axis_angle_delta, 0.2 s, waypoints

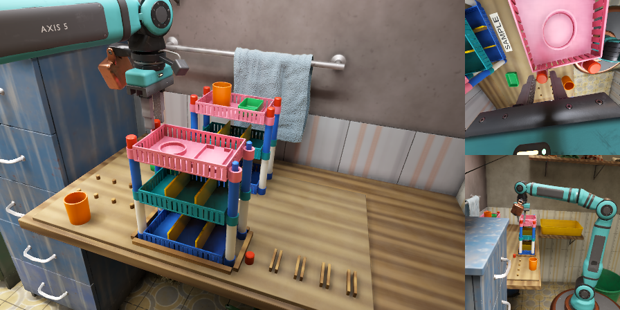R 565 -22 287, 0 0 -100, -97 -24 0, 30. Camera 111 -514 563, 75 46 -48, 55 -84 5

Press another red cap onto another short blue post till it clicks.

position: -0.2 2.6 2.4; rotation: -0.12 -0.20 -0.97 6.7
